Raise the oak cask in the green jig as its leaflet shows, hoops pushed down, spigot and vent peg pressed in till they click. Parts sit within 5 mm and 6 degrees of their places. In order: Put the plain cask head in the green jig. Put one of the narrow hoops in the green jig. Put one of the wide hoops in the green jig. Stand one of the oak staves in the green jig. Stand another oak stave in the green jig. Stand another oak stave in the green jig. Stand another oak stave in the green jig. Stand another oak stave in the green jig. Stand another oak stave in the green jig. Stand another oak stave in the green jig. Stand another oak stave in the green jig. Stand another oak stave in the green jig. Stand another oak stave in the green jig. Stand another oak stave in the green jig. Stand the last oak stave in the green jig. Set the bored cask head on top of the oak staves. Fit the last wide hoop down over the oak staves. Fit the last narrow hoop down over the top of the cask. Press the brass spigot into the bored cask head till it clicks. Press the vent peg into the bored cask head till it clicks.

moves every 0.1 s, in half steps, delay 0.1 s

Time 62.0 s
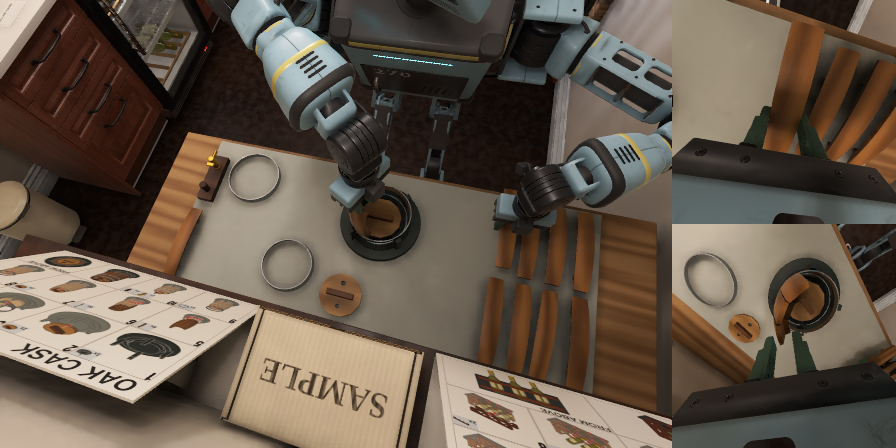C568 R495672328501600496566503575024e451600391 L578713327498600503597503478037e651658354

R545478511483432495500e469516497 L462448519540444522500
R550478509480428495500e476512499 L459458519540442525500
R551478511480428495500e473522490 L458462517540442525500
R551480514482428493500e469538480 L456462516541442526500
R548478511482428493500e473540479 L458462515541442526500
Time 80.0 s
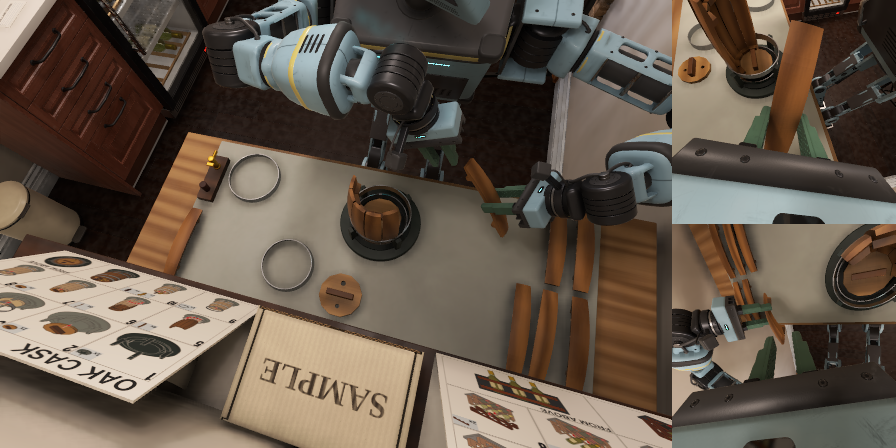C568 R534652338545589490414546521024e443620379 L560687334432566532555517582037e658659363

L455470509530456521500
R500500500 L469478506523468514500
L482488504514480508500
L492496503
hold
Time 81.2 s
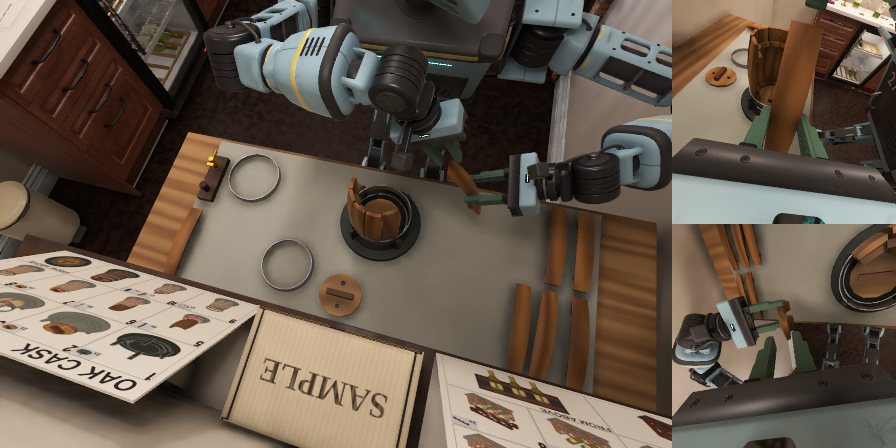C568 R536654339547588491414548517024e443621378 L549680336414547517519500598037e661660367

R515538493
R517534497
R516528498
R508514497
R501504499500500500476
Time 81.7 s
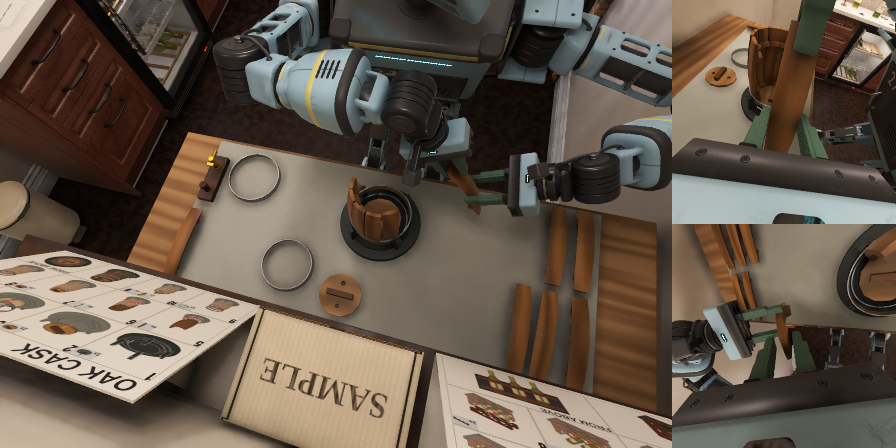C568 R540663337547588492414548517024e446626375 L549680336414547517519500598037e661660367

L500500500
hold
hold
L500500500500500500517
hold
hold
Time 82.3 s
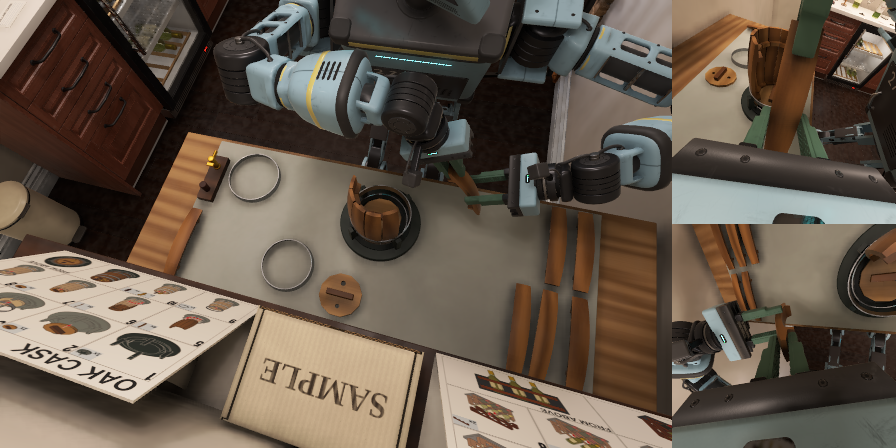C568 R540663337547588492414548517013e446626375 L549680336414547517519500598045e661660367

hold
R497500500500502500500 L503500500
R484498499501504504500 L518492496
R474496495503508511500 L537484491501498499497
R479494482506520523500 L561488484506486489500
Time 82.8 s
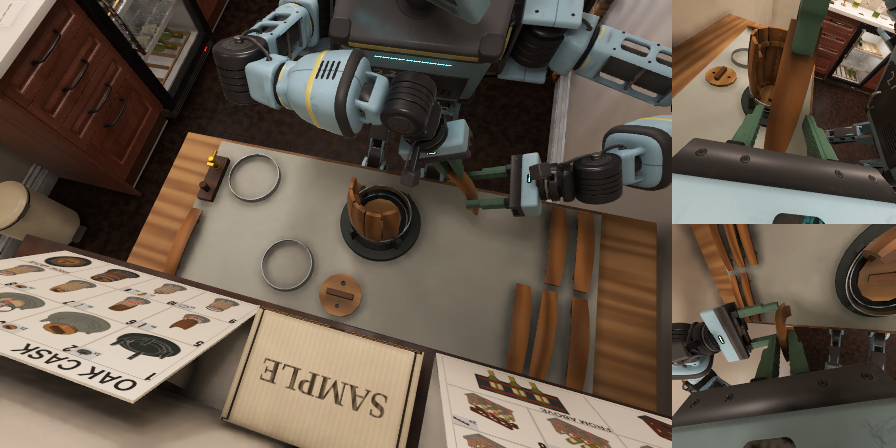C568 R539663337546588492414547519013e446625375 L551679336414547517519500598054e662659369

R484494470510532535500 L576502477511472480500
R467496465516542538500 L576524474517460472500
R444500462517548534500 L570544474521452464500
R433500465516548530500 L563550475524450462500
R439500471514544525500 L563550475525448460500
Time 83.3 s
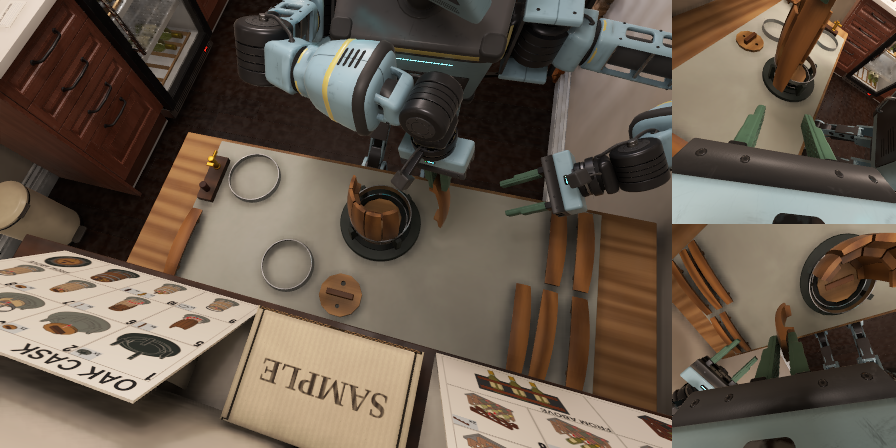C568 R530662329517598493415518550013e457617376 L569683330423563501490486599051e668658380

R457500478512532520500 L566550475524448459500
R473500485509522514500 L569552478524448459500
R486500494503512508500 L569550478522448460500
L569548481524448462500
R500500500 L568546482524448462500
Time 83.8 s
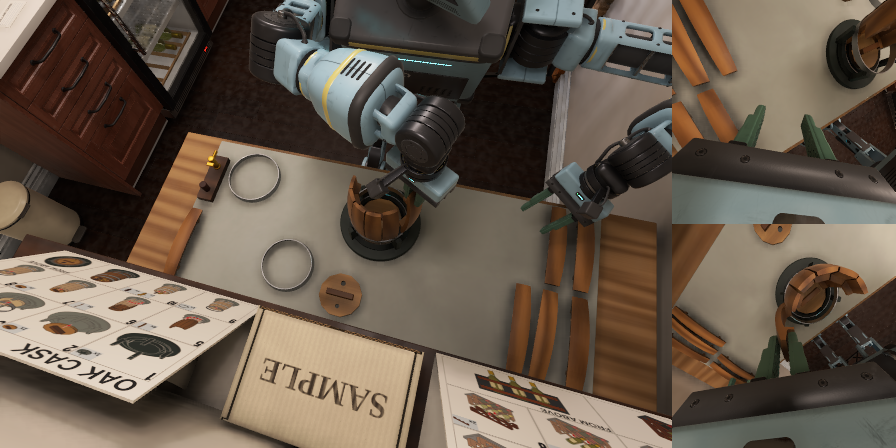C568 R519662324500600501431499572013e463616376 L587697324455588488439479577051e669658381

L568546482522448460500
L565542485522452463500
L558538490519458466500e486500469
L541528493514468474500e488494475
L528516494508478483500e490500485
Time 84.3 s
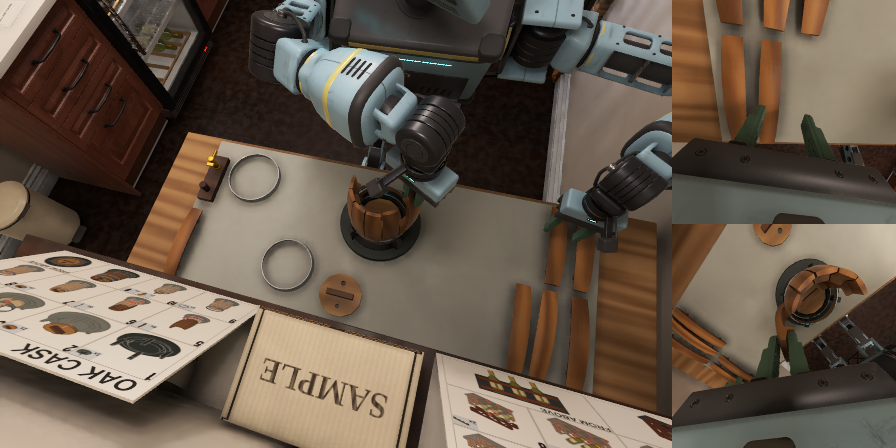C568 R519662324500600500431500572013e463616376 L605709320492600496407494537051e666659374

L516508498506490491500
R500498500
L500500500500500500500
hold
hold
R493512507500496497500 L497524500
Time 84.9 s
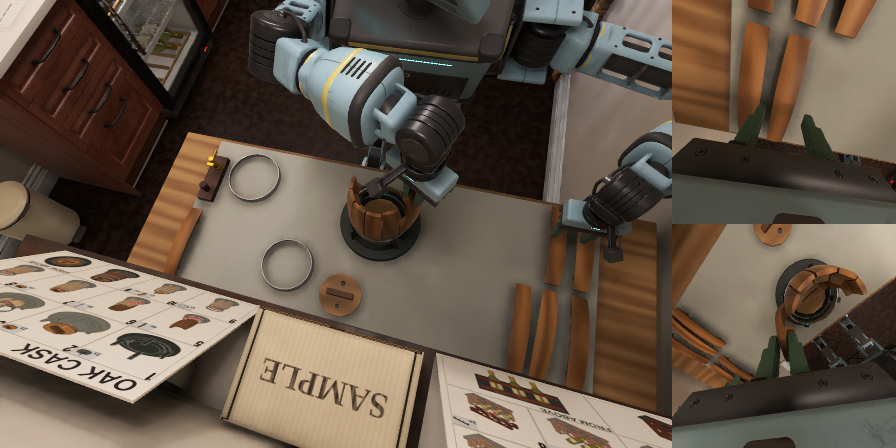C568 R519662324500600500431500572013e463616376 L609711319500600500404500528051e664659372

R486526511500494494500 L497548500500502500500
R483536511500494494500 L499556501
R489540509500496497500 L500550500
R496544507 L501544499499500501500
R499546504 L500538500
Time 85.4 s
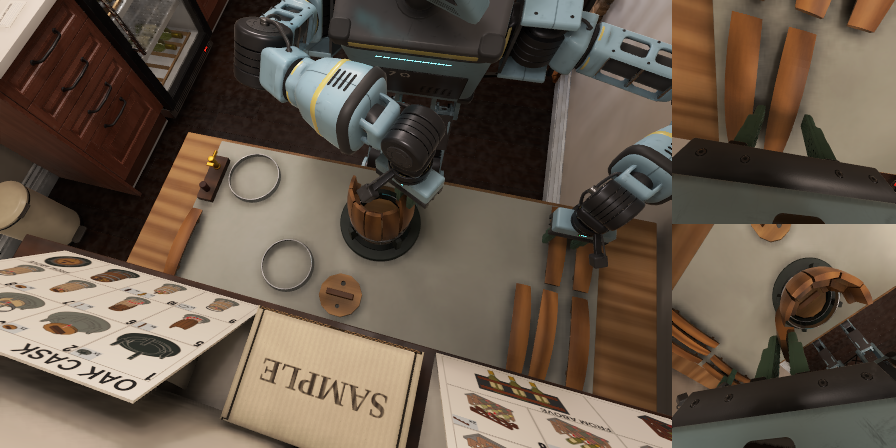C568 R516670327503600500428502569013e456618376 L608723319500600500404500528051e664661372

R499544501 L500522500
R497538500 L500506500
R497532503
R497526503500502500500
R497520500500506500500
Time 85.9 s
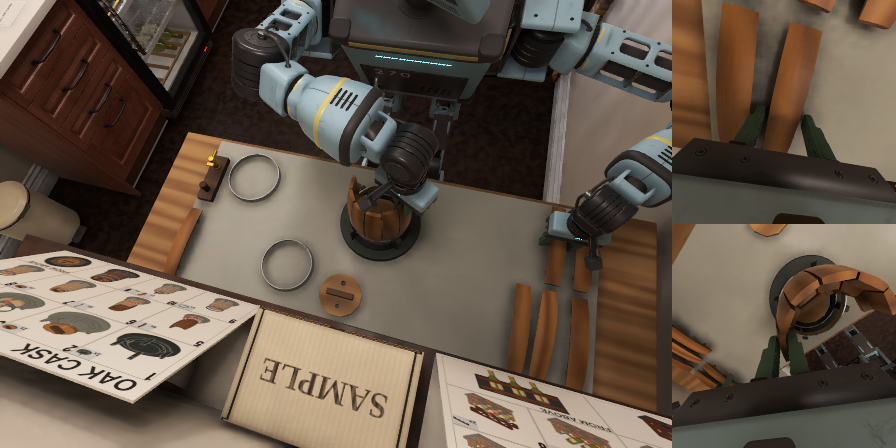C568 R516681327503600500428502569013e453623374 L609727319500600499404500528051e664662372

R496514499500508500500
R496508499
hold
hold
R500506500
R500500500500500500500
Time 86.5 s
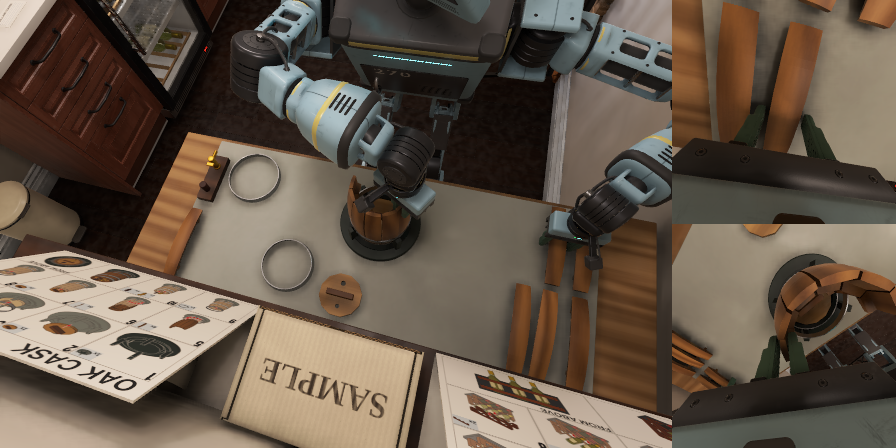C568 R515683327503600500431502572013e453624374 L609727319500600499404500528051e664662372

hold
hold
R500500500
R500500500500500500510 L500500500500500500460
L500500500500500500460
L500500500500500500460
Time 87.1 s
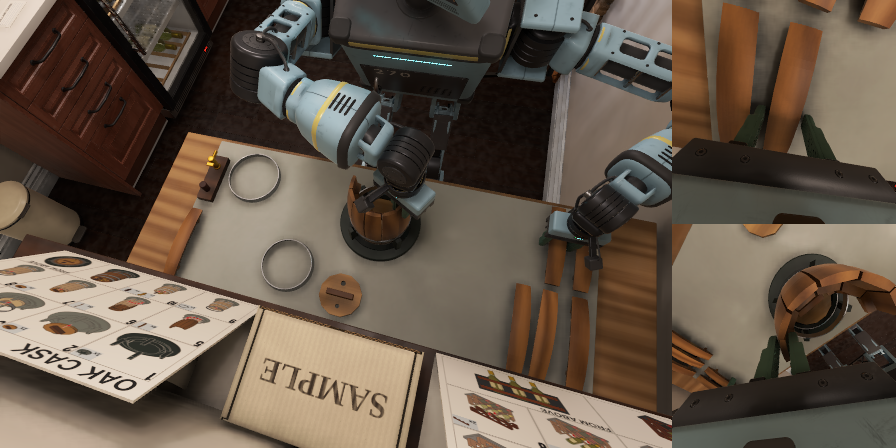C568 R515683327504600500431503572022e452624374 L609727319500600499404500528045e664662372

L500500500500500500490
L500498500500500500490
R500486500 L500482500500500500490
R500468500 L499458499
R503446503499498499500 L490430502499506504500
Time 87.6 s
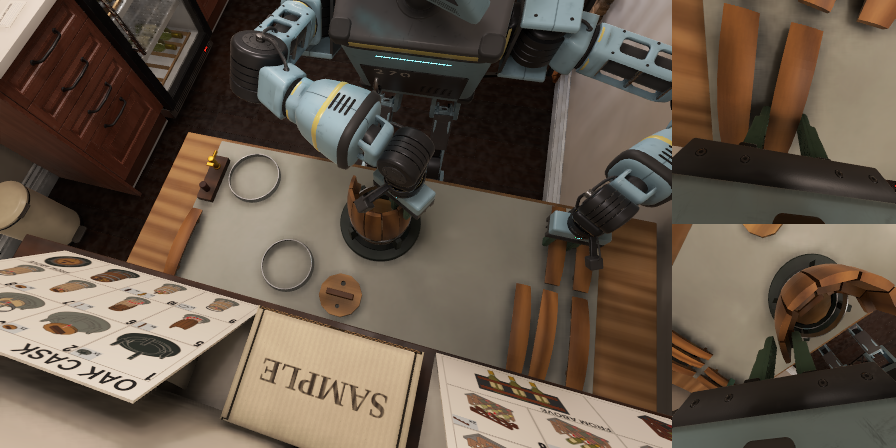C568 R515682327504600500431503572023e452623374 L609725319500600499404500528037e664662372

R507428504497494497500 L480410503494512509500
R518412510493482490500 L456412507487528521500
R534406517486470483500 L432430515482542533500
R548418525480460475500 L417448519476550538500
R558440532478452468500 L413458521476554541500
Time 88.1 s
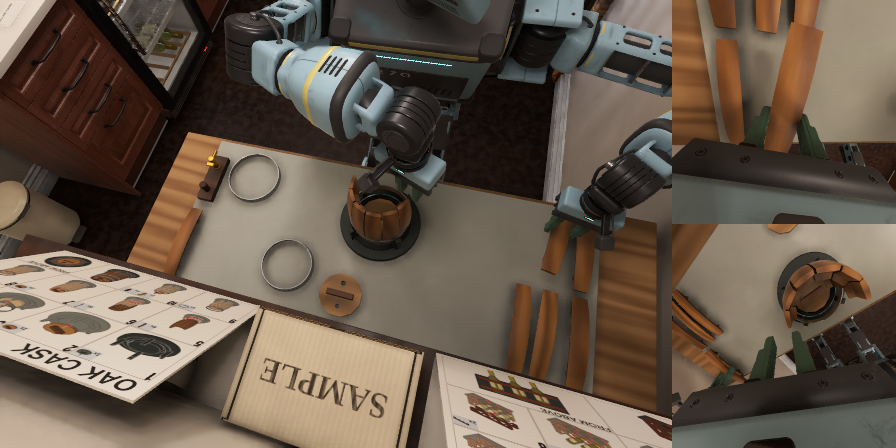C568 R521659330514599493421515559023e451615379 L597703321480597491415487552037e667658376

R558464535480452466500 L413462521476554541500
R553482532484456468500 L414462522476554541500
R541492526491464475500 L414462525476554541500
R530496518496474482500 L414460525476554544500
R516498510497488489500 L415460526476554544500
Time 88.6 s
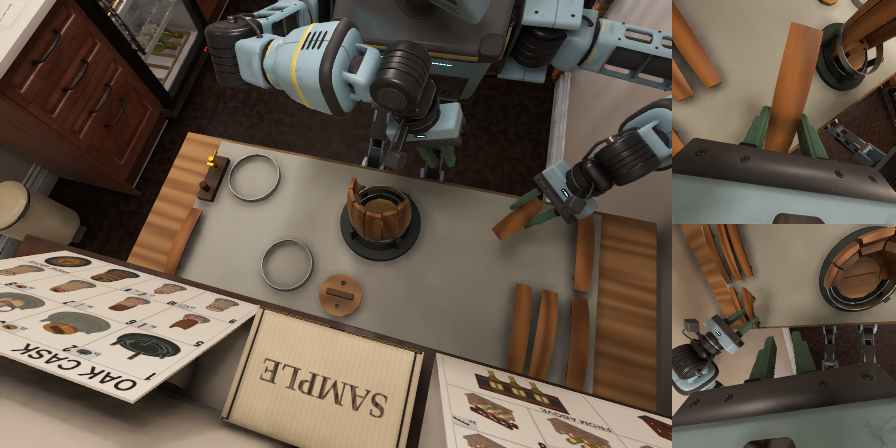C568 R533652338541590490413543523023e445620378 L576693327444582490454479586037e668658379

L418460526476554541500
L422462528478552540500e484500465
R500502500 L430464526479548538500e476504462
L445468519482538530500
L463482514489526520500
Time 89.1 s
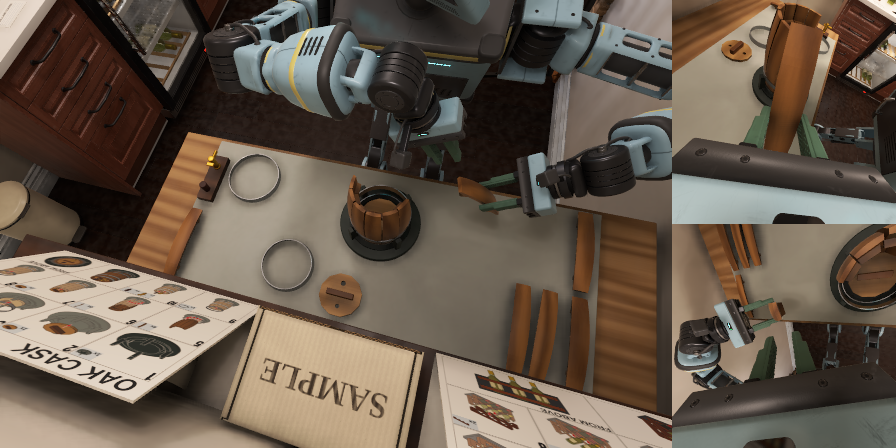C568 R535652339546588491414547518023e443622378 L554682334417554510507493599037e664659371

L480490509494514511500
hold
hold
hold
hold
R506514494
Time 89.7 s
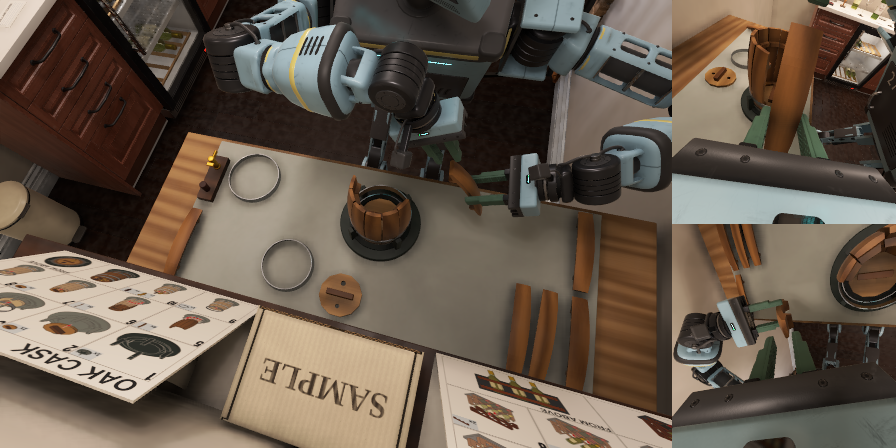C568 R535652339546588491414547518023e443622378 L549680336413547518520499598037e661661368

R513528490501498499500
R518538490
R518538493
R517532497
R514524497
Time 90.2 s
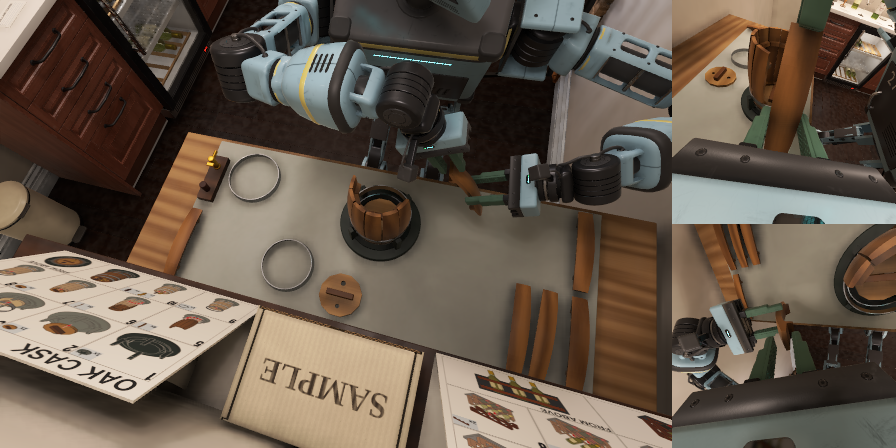C568 R539660337547588492414548517023e446626375 L549680336414547518520499598037e661661368

R508516500
R503506500499500499477
hold
hold
hold
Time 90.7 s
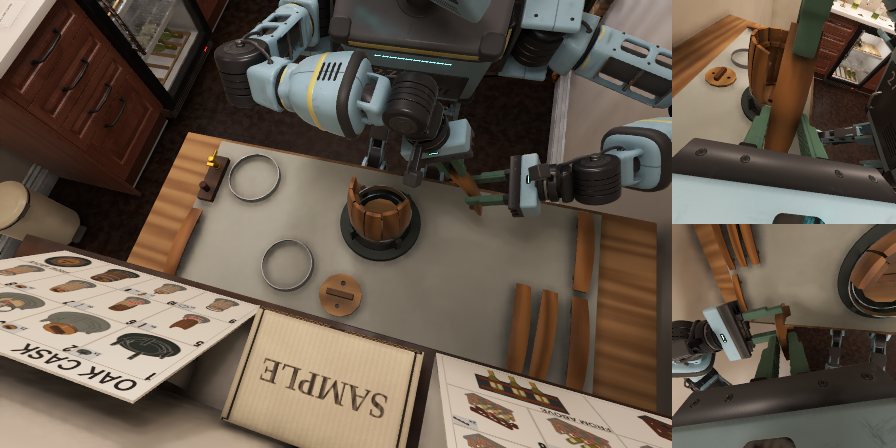C568 R541663337547588491414548517013e446627374 L549680336414547518520499598037e661661368

L500500500500500500517
hold
hold
hold
R497500500 L503498500
R479500504500494503500 L518490496
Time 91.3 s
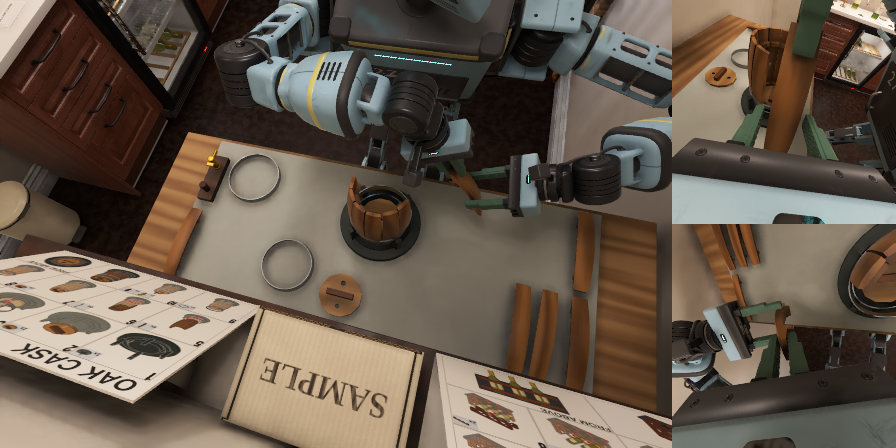C568 R541663337547588491414548517013e446627374 L549680336414547518520499598054e661661368

R459500507499484504500 L538484490500498497500
R449498506493464510500 L563488484504488490497
R448498505490446516500 L582502477511474480500
R449498503490436518500 L587524471518462470500
R448500502489432520500 L587542468521452464500
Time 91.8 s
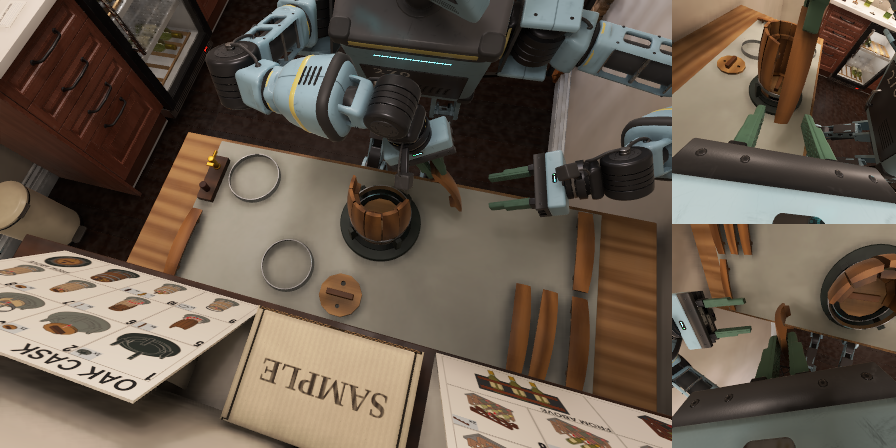C568 R529662338540592500409540486013e442630375 L565678332417555509506492600051e668658379

R446500501487432521500e510494498 L585550468524448462500
R446498501487432521500e507492501 L585552471524448462500
R446496501489432520500e504494501 L586550472522448460500
R445496499489430520500 L589550472524448459500
R449498503487430519500 L589548472524448459500
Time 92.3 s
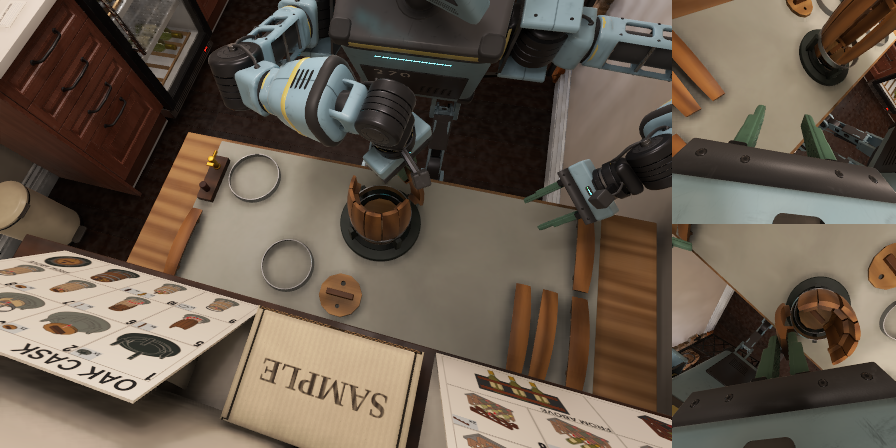C568 R516662338520598509428521434013e443629375 L586691324439579491459479589051e671657386

R455498512487428516500e489482511 L590548474524448459500
R466500526489428511500e480478517 L590548477524448459500
R479500536490430507500e480486514 L587548479522448460500
R486500543493430504500e476496513 L580544481522452463500
R486498545494428503500e475484520 L572538484521458467500
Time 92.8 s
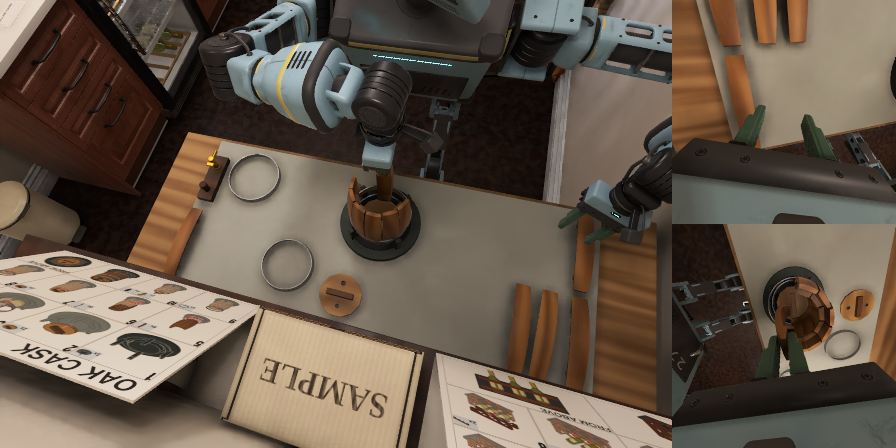C568 R505662343502600504483504402013e439625378 L610704318478597490416487553051e670658383

R479498538497428500500e468490522 L554528488514468474500
R469500529499428499500e462510516 L537520494510478482500
R458500517499430499500e459510519 L518510496
R453500505500438500500e463500523 L506504497503498497500
R463498500500454500500e470502519 L500500500
